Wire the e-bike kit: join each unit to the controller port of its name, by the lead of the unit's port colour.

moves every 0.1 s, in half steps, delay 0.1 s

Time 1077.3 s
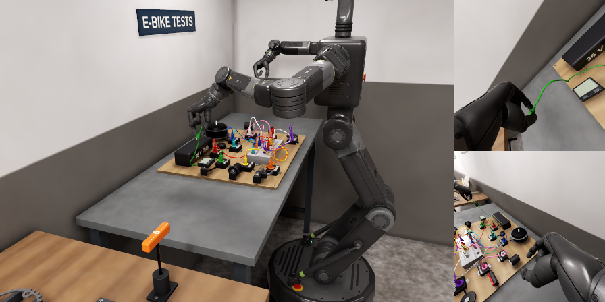C520 R547574743509582443401500484013t515528624i515566625m506543574r490540566l479539559e637536745 L470590557492597477595500468001t515465624i516442625m507455562r490456555l478458550e539551496

L470456580524526492500
L484462580524528489500
L495470578522530488500
L505476574522530488500
L514482571519530489500
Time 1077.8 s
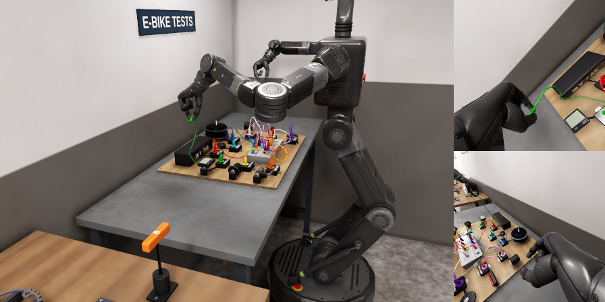C520 R547574743509582443401500484013t515528624i515566625m506543574r490540566l479539559e637536745 L465581580500600498583499445001t515465624i516442625m507455562r490456555l478458550e530556506

L518484569518530488500
L520486568518532488500
L518488564516528486500
L515490550513524487500
L510492533508516491500
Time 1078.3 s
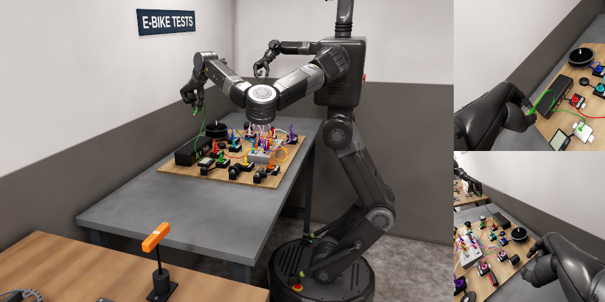C520 R547574743509582443401500484013t515528624i515566625m506543574r490540566l479539559e637536745 L469578595510599509569500428001t515465624i516442625m507455562r490456555l478458550e524559515

L505494515
hold
hold
hold
hold
hold
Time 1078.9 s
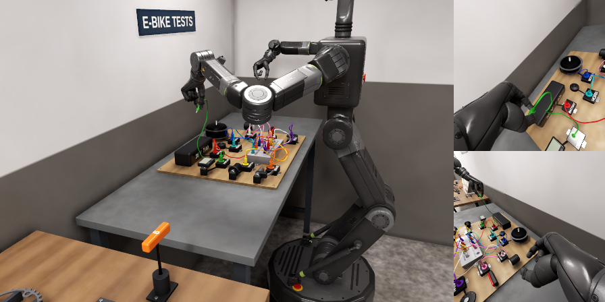C520 R547574743509582443401500484013t515528624i515566625m506543574r490540566l479539559e637536745 L470578598513598511565500424001t515465624i516442625m507455562r490456555l478458550e523559517

L502498497
L503498495
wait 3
L515496503504506498500
L532496506506514494500
L550494511508524491500t501488496
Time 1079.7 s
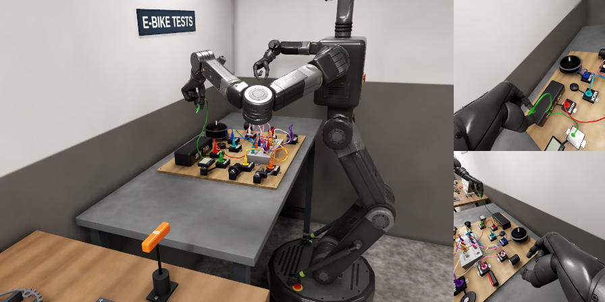C520 R547574743509582443401500484013t515528624i515566625m506543574r490540566l479539559e637536745 L472577599515598512563500423001t515465624i516442625m507455562r490456555l478458550e524560516

L561492513508530488500
L567492517510532485500
L567492517508532484500
L567492517508532484500
L569494518507534485500
